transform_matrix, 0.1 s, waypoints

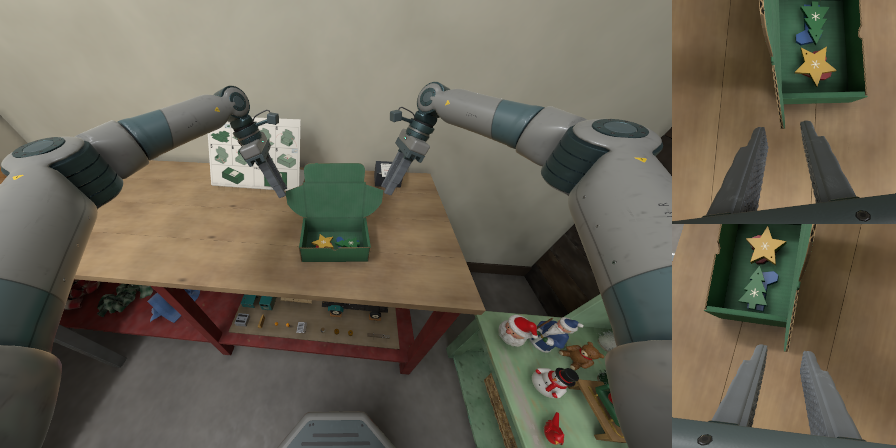R 738 -169 188, -12 34 -93, 99 1 -13, 35. L 732 167 184, -8 -35 -93, -99 -10 12, 35. Base. Head 0 43. Camera 142 -1 592, 73 0 -69, -1 -100 0
right matrix: 0.030 0.992 -0.122 0.738 0.939 0.014 0.343 -0.169 0.342 -0.125 -0.931 0.188; gripper: 0.035
left matrix: 0.140 -0.987 -0.082 0.732 -0.932 -0.104 -0.347 0.167 0.334 0.125 -0.934 0.184; gripper: 0.035
base: 0.000 0.000 0.000
head: -0.006 0.751

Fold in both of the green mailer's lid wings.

right matrix: 0.031 0.992 -0.119 0.739 0.940 0.012 0.342 -0.154 0.340 -0.123 -0.932 0.143
left matrix: 0.148 -0.986 -0.080 0.731 -0.933 -0.112 -0.341 0.152 0.327 0.125 -0.937 0.145
head: 0.007 0.751
